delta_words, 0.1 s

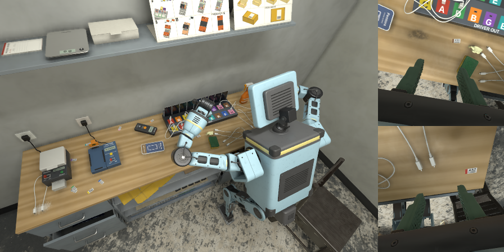R 657 1075 1016, 14 96 -23, 87 -1 49, 55. L 119 932 772, -11 97 23, 91 0 41, 56. Base. Camera 2036, 5 78 62, 100 -6 0

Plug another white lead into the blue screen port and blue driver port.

R left 9 down 47 near 4 tipnear 6 ccw 1 tipright 3 open 2 L right 0 B500500500
